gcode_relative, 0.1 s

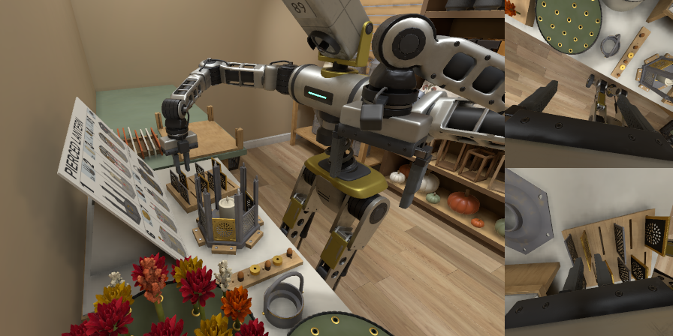R 460 -241 93, -1 0 -100, -99 -12 1, 22. L 306 352 311, 0 1 -100, 22 -98 -1, 110. Base. Camera 654 588 546, -43 -76 -48, -87 49 0

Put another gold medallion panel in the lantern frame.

G4 P0
